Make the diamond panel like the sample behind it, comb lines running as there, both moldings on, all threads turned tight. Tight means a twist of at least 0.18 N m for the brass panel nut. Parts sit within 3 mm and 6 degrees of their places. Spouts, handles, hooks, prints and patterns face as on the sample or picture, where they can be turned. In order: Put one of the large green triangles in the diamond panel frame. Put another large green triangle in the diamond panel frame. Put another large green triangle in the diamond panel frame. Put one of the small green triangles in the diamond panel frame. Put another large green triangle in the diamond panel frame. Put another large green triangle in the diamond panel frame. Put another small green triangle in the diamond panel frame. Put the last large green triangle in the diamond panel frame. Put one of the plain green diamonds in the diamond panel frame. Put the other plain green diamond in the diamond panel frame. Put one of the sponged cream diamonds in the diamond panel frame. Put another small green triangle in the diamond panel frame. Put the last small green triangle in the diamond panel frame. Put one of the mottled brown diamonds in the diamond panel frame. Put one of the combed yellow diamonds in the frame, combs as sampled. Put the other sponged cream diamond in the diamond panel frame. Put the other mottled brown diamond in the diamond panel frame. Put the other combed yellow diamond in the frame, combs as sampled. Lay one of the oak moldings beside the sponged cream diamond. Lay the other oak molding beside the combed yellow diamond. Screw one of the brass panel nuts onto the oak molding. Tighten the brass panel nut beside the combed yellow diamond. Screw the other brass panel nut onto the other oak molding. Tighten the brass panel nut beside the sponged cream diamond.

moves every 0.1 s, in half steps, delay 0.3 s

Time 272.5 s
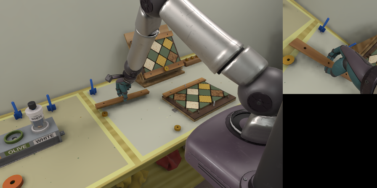C532 R473639468500600500453500588028t515524624i524567625m506567625r490541557l479541552e513517398

R645480476500496500500e520466476
R650492476500496500500r500502499l500500499e521476491
R652498477500496500500e525482503
R653498477e531486514
R652500477498496499500e535490525
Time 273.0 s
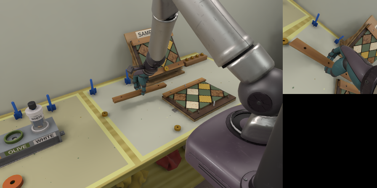C532 R500631464500600501451499587028t515524624i524567625m506567625r490542556l478542551e520506392

R652500477
R652500477500496500500
R652498477500496500500
R652498475500496500500
R652498477500496500500
